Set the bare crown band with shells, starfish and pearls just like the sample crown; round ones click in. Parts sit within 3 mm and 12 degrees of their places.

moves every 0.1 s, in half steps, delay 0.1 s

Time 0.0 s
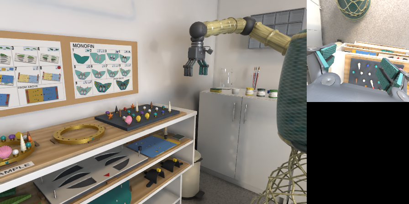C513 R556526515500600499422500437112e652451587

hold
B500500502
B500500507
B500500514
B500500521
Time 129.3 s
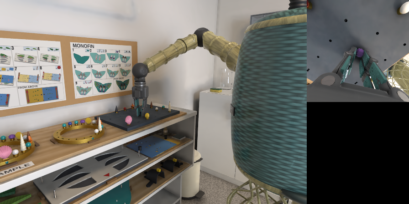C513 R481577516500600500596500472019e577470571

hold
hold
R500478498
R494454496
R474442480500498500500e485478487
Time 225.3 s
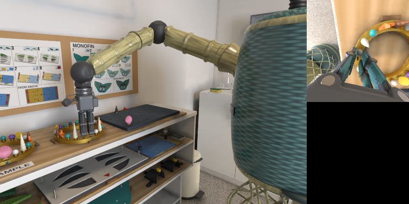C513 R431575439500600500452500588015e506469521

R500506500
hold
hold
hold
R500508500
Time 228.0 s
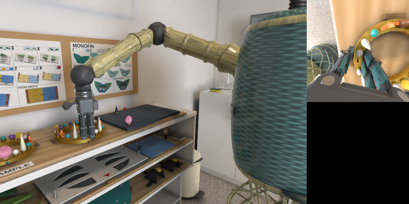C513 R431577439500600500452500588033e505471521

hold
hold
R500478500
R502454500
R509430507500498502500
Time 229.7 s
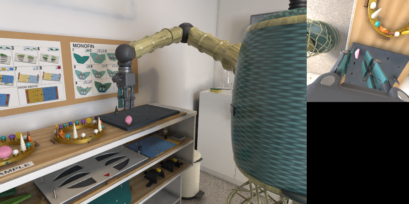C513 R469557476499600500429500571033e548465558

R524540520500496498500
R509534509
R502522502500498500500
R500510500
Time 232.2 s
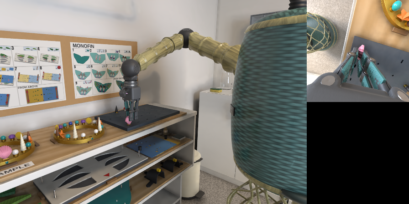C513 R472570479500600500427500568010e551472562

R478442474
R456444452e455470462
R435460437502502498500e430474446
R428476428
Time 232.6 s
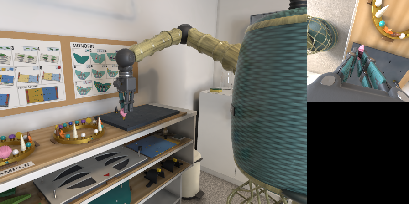C513 R465560472500600500427500568010e547467558

R426486426
R428492426
R430500428
R433504430500502502500
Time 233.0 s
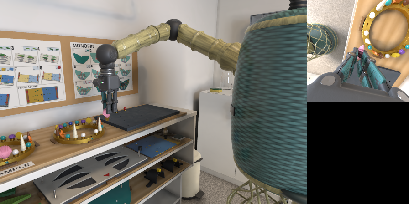C513 R449557456501600501427500569010e529463543

R444510443
R459516459
R478518478
R495520494498500502500
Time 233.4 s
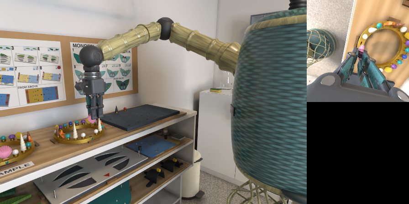C513 R438561444501600501428500569010e515464529

R500514500
hold
R500502500
R500500502
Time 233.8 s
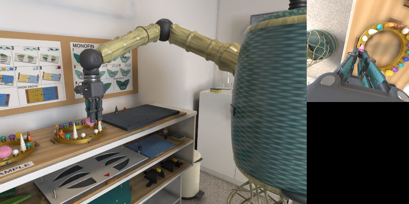C513 R438563444500600500428500569010e514465529

hold
hold
R498512498
R494526496
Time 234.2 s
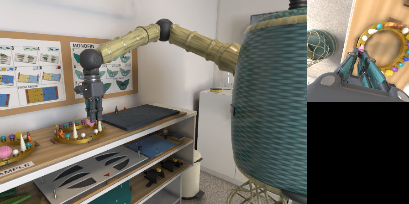C513 R438563444500600500428500569010e515465530

R492530495
R494526496
R498520496
R500516498
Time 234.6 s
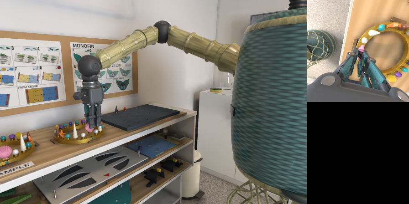C513 R437569444500600500428500569010e512468528

R500512500
R500508500
hold
hold
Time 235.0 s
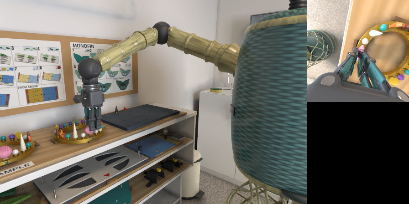C513 R437571444500600500428500569010e511469528

hold
R500504500
R500508500
R500508500
R500504500
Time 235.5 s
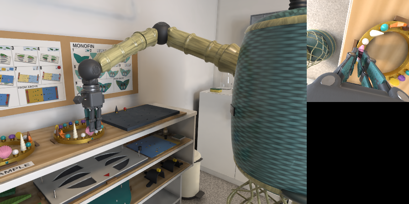C513 R437572444500600500428500569010e511469528

hold
hold
R500502500502500500523
hold
R500502500500500500500
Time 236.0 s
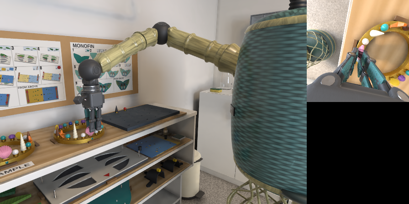C513 R437572444500600500428500569014e511469528

hold
hold
hold
hold
R500500500
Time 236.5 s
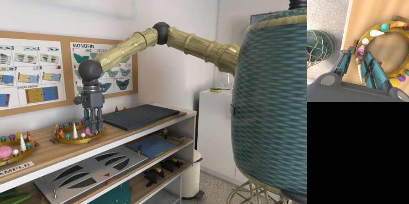C513 R437573444500600500428500569033e511470528

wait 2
R500482500
R500460500
R502434498
R502418498
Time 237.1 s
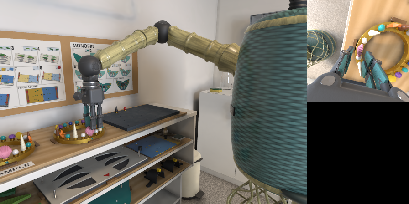C513 R437565444500600500428500569033e513466528

R500410498
R500412498
R500426498
R500444500
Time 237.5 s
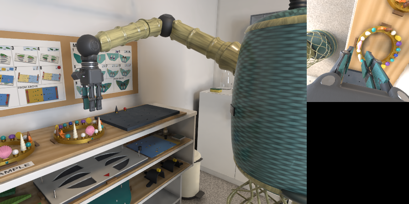C513 R437546443500600500428500569033e518458529

R500466500
R498480500
R500490500
hold
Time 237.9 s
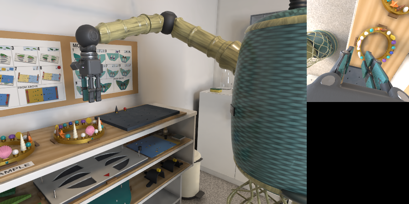C513 R437541444500600500428500569033e519456528

R500498498
hold
hold
hold
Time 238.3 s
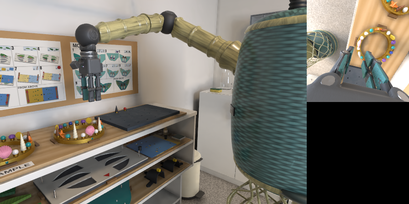C513 R437540444500600500428500569033e519456528

hold
hold
hold
hold
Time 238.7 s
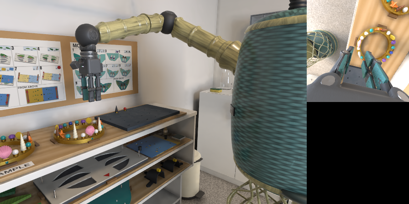C513 R437540444500600500428500569033e519456528

hold
hold
hold
hold
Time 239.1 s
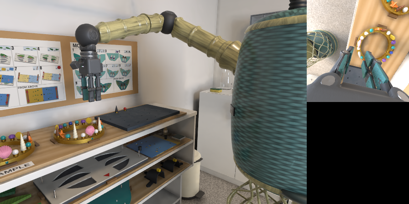C513 R437540444500600500428500569033e519456528

done
